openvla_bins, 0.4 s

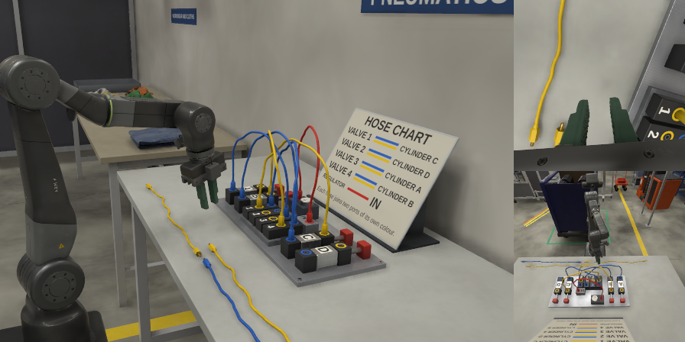R -122 78 1294, 10 89 44, 67 -39 63, 24. Base. Camera 551, 2 -95 -30

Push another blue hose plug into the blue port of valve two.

135 152 66 165 140 175 55 128 128 128
